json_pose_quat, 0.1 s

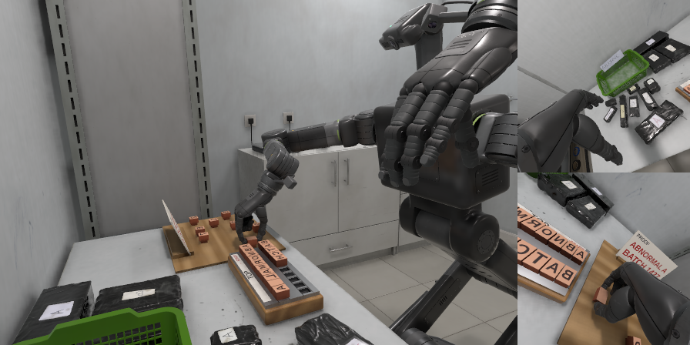R 508 -165 37, 0 0 -100, 100 -10 0, 14, tips 15 26 124, 15 67 125, 6 43 74, -10 40 66, -21 39 60. L 498 398 336, 0 0 -100, -100 0 0, 96, tips 15 12 123, 21 -106 124, 4 -106 125, -13 -107 122, -28 -104 102. Base. Camera 808 664 415, -36 -91 -21, -92 38 -5
{"right": {"position": [0.508, -0.165, 0.037], "rotation": [0.000, -0.741, -0.671, 0.000], "gripper": 0.014, "thumb": [0.015, 0.026, 0.124], "index": [0.015, 0.067, 0.125], "middle": [0.006, 0.043, 0.074], "ring": [-0.010, 0.040, 0.066], "little": [-0.021, 0.039, 0.060]}, "left": {"position": [0.498, 0.398, 0.336], "rotation": [0.001, 0.707, -0.707, -0.001], "gripper": 0.096, "thumb": [0.015, 0.012, 0.123], "index": [0.021, -0.106, 0.124], "middle": [0.004, -0.106, 0.125], "ring": [-0.013, -0.107, 0.122], "little": [-0.028, -0.104, 0.102]}, "base": [0.000, 0.000, 0.000]}

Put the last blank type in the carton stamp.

{"right": {"position": [0.509, -0.154, 0.076], "rotation": [0.000, -0.738, -0.675, 0.000], "gripper": 0.011, "thumb": [0.016, 0.030, 0.123], "index": [0.016, 0.063, 0.124], "middle": [0.005, 0.043, 0.074], "ring": [-0.010, 0.040, 0.065], "little": [-0.021, 0.040, 0.060]}}
